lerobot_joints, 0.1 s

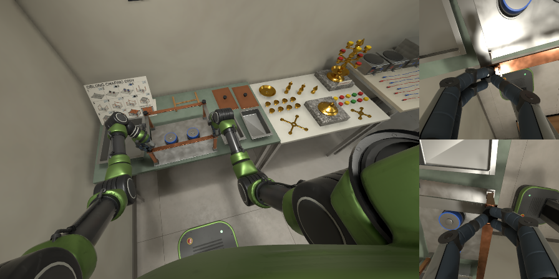R joints -2 16 83 8 -59 166, 630 -191 216, 0 -1 -100, -97 -23 0, 3, tips 0 -10 145, 12 10 147, -12 9 147. L joints 5 31 58 37 -106 69, 623 206 215, 1 0 -100, -36 -93 -1, 3, tips 0 11 146, 12 -9 146, -12 -8 146. Torso joints 835. Base. Camera 95 -17 1026, 52 -13 -85, -25 -97 0
{"right_j1.pos": -1.8, "right_j2.pos": 15.7, "right_j3.pos": 82.7, "right_j4.pos": 8.4, "right_j5.pos": -59.1, "right_j6.pos": 166.4, "right_grip.pos": 2, "right_thumb_x.pos": 0.0, "right_thumb_y.pos": -10.4, "right_thumb_z.pos": 145.2, "right_index_x.pos": 11.5, "right_index_y.pos": 9.6, "right_index_z.pos": 146.6, "right_middle_x.pos": -11.5, "right_middle_y.pos": 9.1, "right_middle_z.pos": 146.5, "left_j1.pos": 5.1, "left_j2.pos": 31.5, "left_j3.pos": 58.4, "left_j4.pos": 36.8, "left_j5.pos": -105.9, "left_j6.pos": 69.3, "left_grip.pos": 2, "left_thumb_x.pos": 0.0, "left_thumb_y.pos": 11.4, "left_thumb_z.pos": 145.9, "left_index_x.pos": 11.5, "left_index_y.pos": -9.5, "left_index_z.pos": 146.3, "left_middle_x.pos": -11.5, "left_middle_y.pos": -8.3, "left_middle_z.pos": 146.1, "t1.pos": 834.6, "forward.pos": 0.0, "left.pos": 0.0, "turn_left.pos": 0.0}

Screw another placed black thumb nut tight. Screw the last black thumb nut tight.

{"right_j1.pos": -1.9, "right_j2.pos": 15.8, "right_j3.pos": 81.7, "right_j4.pos": 8.4, "right_j5.pos": -58.1, "right_j6.pos": 166.8, "right_grip.pos": 6, "right_thumb_x.pos": 0.0, "right_thumb_y.pos": -13.8, "right_thumb_z.pos": 146.9, "right_index_x.pos": 11.5, "right_index_y.pos": 10.0, "right_index_z.pos": 147.0, "right_middle_x.pos": -11.5, "right_middle_y.pos": 10.6, "right_middle_z.pos": 147.3, "left_j1.pos": 5.1, "left_j2.pos": 32.2, "left_j3.pos": 56.1, "left_j4.pos": 37.0, "left_j5.pos": -105.3, "left_j6.pos": 67.9, "left_grip.pos": 4, "left_thumb_x.pos": 0.0, "left_thumb_y.pos": 10.4, "left_thumb_z.pos": 145.6, "left_index_x.pos": 11.5, "left_index_y.pos": -11.2, "left_index_z.pos": 147.8, "left_middle_x.pos": -11.5, "left_middle_y.pos": -14.2, "left_middle_z.pos": 148.8, "t1.pos": 833.7, "forward.pos": 0.1, "left.pos": 0.0, "turn_left.pos": 0.0}
